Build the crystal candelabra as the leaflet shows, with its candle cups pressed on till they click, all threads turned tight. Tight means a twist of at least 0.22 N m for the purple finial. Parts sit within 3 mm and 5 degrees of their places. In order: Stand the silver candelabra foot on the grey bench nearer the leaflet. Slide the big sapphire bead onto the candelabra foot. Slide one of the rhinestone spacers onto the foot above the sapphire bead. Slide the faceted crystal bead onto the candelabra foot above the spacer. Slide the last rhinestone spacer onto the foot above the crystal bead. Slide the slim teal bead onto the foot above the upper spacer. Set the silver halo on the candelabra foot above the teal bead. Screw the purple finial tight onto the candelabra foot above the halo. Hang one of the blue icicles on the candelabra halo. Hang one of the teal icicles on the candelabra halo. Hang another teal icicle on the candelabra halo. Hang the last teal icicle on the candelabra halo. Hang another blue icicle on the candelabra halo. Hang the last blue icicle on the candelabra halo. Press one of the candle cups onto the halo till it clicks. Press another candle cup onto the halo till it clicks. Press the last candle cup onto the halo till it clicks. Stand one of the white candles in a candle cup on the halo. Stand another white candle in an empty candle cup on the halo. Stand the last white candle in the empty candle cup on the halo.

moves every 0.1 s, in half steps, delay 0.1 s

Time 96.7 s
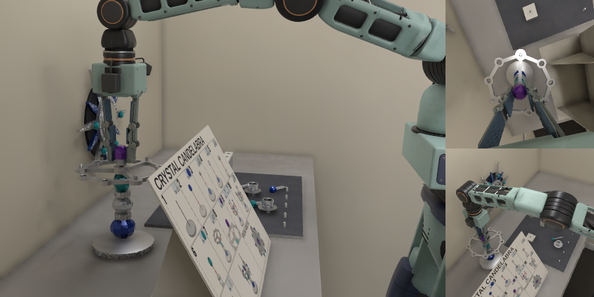C513 R450561505500600500594500467029e536479495

R499506498500608500500
R497506499500602500500
R497506499500566500500
hold
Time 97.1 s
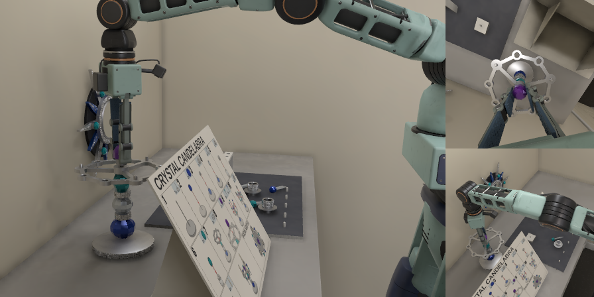C513 R450561505500600500542500409029e536480493

hold
hold
R497506499500500500514
hold
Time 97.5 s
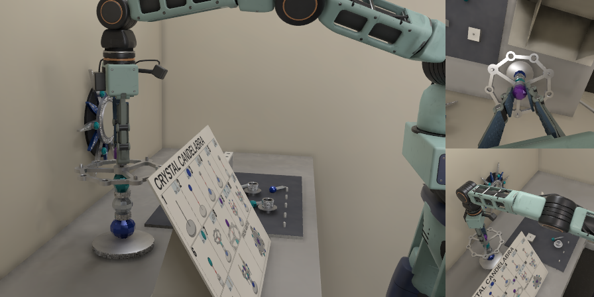C513 R450561505500600501534501406029e536480492

hold
R502498499
R502498499500478500500
R500500500500436500500
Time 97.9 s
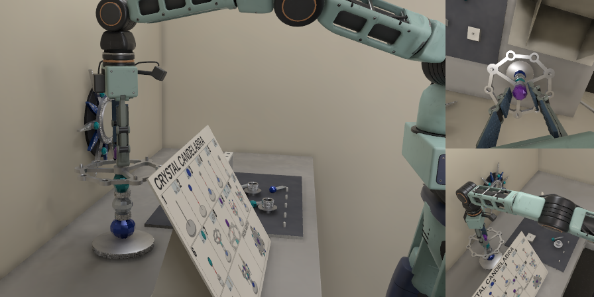C513 R449562505500600501534501406044e536481492

R498500501500408500500
R500500500500396500500
R500500500500398500500
R500500500500398500500
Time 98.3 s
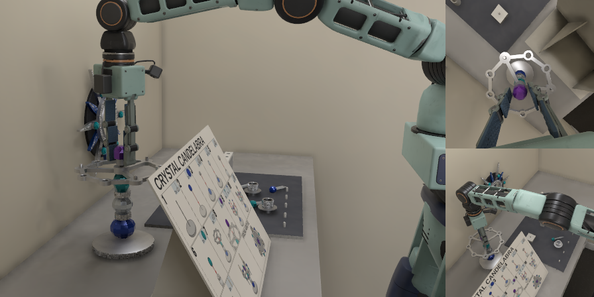C513 R449562504500600501582500443044e536479494

R500500500500398500500
R500500500500396500500e498498505
R500500500500396500500
R500500500500396500500
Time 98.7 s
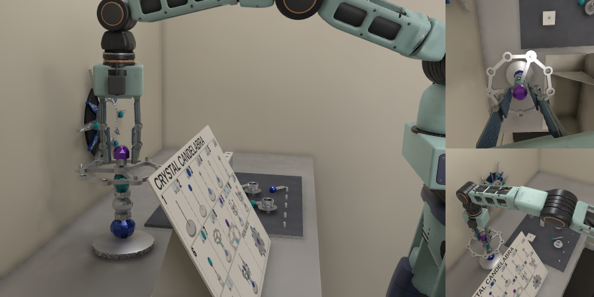C513 R449562505500600500599500517044e536478496

R500498500500396500500
R500500500500398500500
R500500500502400499500
R500500500502396499500
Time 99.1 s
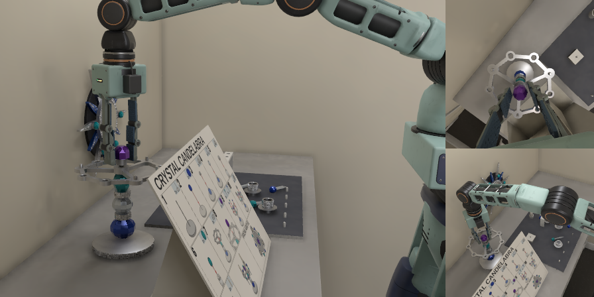C513 R449562504500600500558500582044e536477498

R500500500499396498500
R501500502499398498500
R500502500500398500500
R500500500500398500500
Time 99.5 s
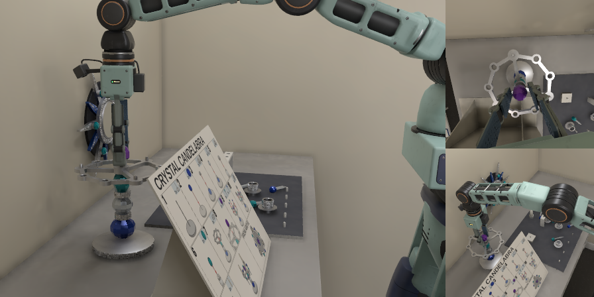C513 R449562505500600501483499598044e536478501

R502500499500398500500
R500500500500398500500
R500500500500396500500
R499500498500398500500
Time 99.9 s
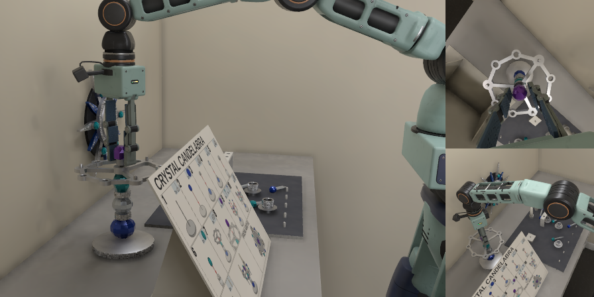C513 R449562505500600501418500557044e536477504

R500500500500398500500
R500498500500396500500
R500500500500396500500
R498500501500396500500
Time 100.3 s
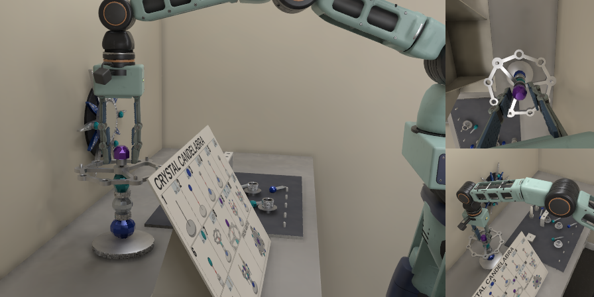C513 R449562504500600500401500483044e536477507

R500500500500398500500
R500500500500398500500e499502503
R501500502500422500500
R502500499500462500500
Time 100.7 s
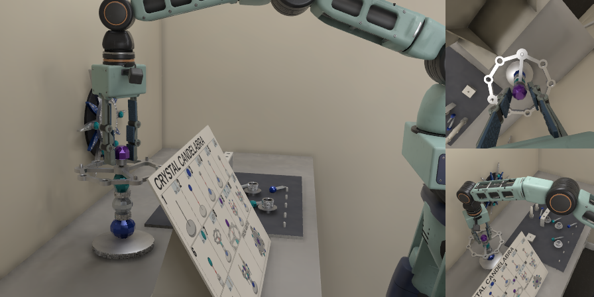C513 R449562505500600500442500418044e536477509

R500500500
R499500498500500500500
hold
hold
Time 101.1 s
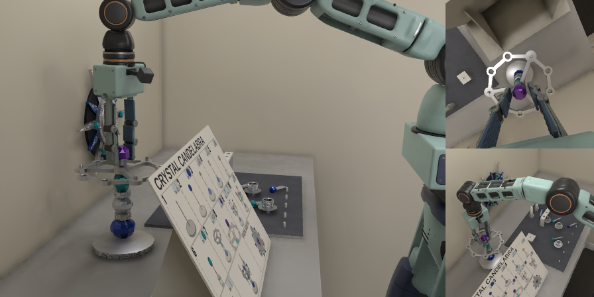C513 R449562504500600500457500410044e536477509

R501500502500500500478
hold
R500500500
hold
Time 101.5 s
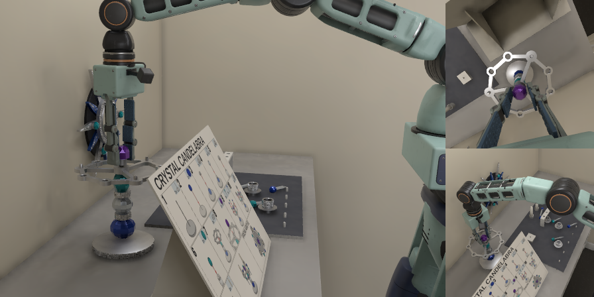C513 R449562505500600500457500410034e536477509

hold
hold
hold
R500500500500500500490
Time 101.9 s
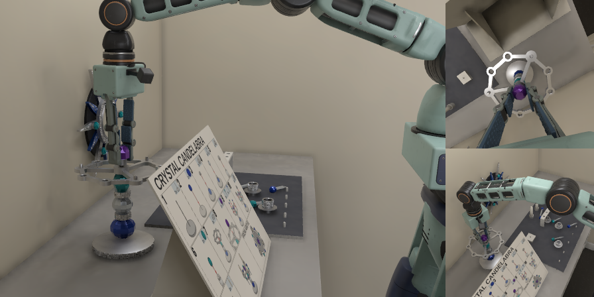C513 R449562504500600500457500410029e536477509

hold
hold
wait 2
R500500500500544500500
R500500500500588500500
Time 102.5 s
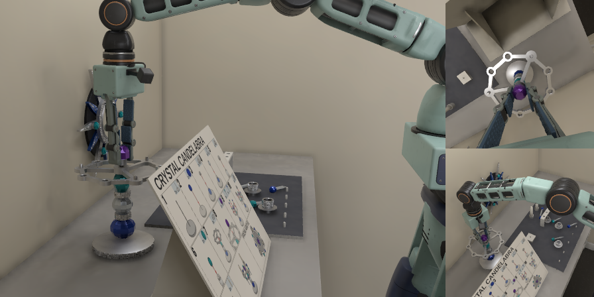C513 R449562504500600500457500410029e536477509

R500500500500600500500
R500500500500600500500
R499500498500604500500
R499500498500604500500
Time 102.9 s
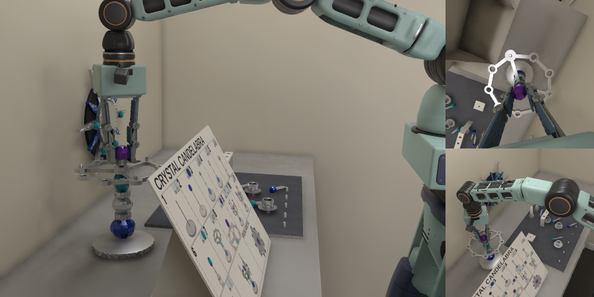C513 R449562505500600501409500459029e536477507

R499500498500604500500
R499500498500604500500
R499500498500604500500
R499500498500602500500
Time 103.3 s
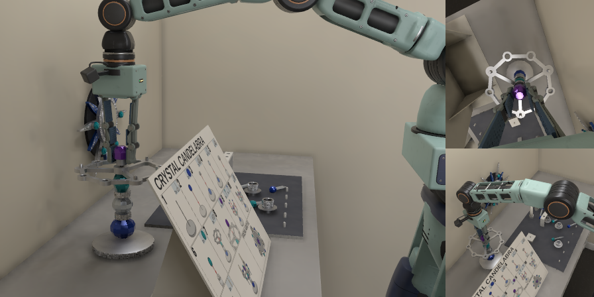C513 R450562505500600501407500537029e536477504

R497500499500604500500
R497500499500604500500
R497500499501604502500
R497500499501604502500
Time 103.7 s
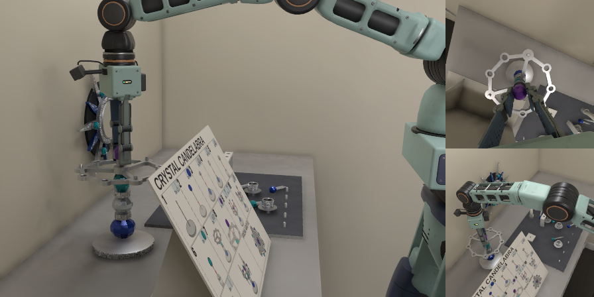C513 R450562505501600500460500592029e536478502

R497500499500604500500
R497500499500602500500
R497500499501602502500
R498500501500602500500
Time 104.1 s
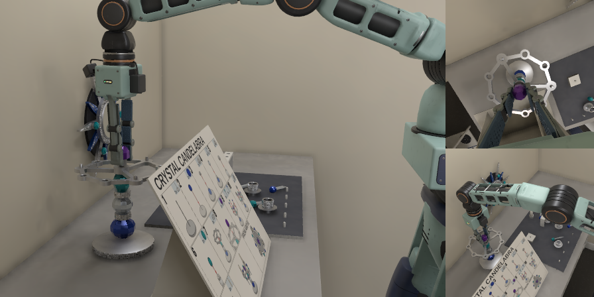C513 R450562504501600500537500593029e536478500

R498502501500604500500
R498502501503604501500
R498502501500602500500
R498502501500602500500
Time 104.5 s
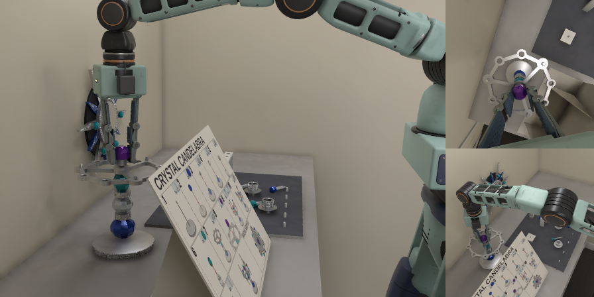C513 R450562504500600500592500540029e536478497

R498502501502604499500
R498502501502604499500
R500502500500602500500
R500502500500604500500e500506482
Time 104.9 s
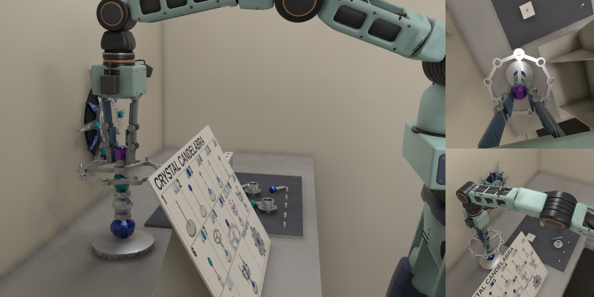C513 R449562504500600500593500464029e536480495

R500502500502602499500
R500502500502598499500
R500502500500560500500
hold
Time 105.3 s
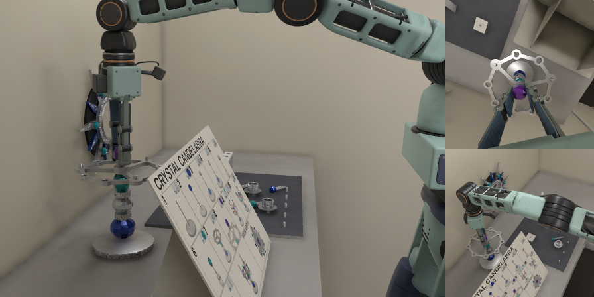C513 R449562504500600500542500409029e536481492

hold
hold
R500502500500500500515
hold
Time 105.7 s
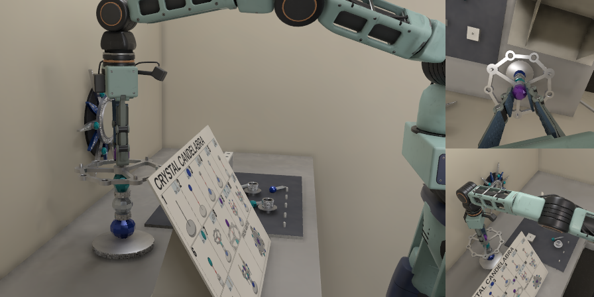C513 R449562504500600500534500406029e536481492

R500500500
hold
R500498500500476500500
R500500500500436500500
